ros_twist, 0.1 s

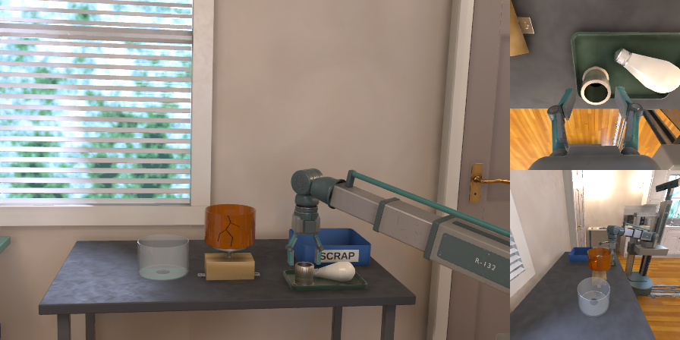R 498 -532 73, 0 0 -100, -100 -5 0, 67. Base. Camera 873 1011 561, -14 -98 -15, -99 14 3

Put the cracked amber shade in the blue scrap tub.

twist: {linear: {x: 0.087, y: -0.015, z: 0.215}, angular: {x: -0.25, y: -0.17, z: 0.19}}
gripper: {position: 0.060}
cmd_vel: {linear: {x: 0.000, y: 0.000}, angular: {z: 0.00}}
